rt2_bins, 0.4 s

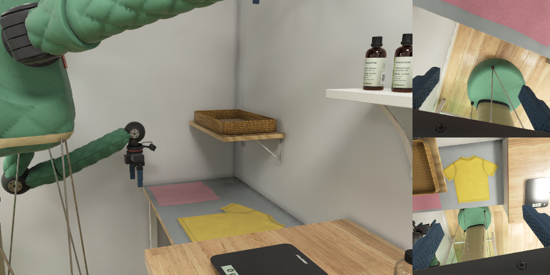R 725 -276 1573, 0 0 -100, 0 -100 0, 110. L 440 241 890, 0 0 -100, 0 -100 0, 110. Base. Camera 46 -1248 1360, 43 88 -18, 90 -44 0

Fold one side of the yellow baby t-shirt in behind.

0 128 125 128 129 128 128 0 128 126 129 129 128 128 0 119 67 109
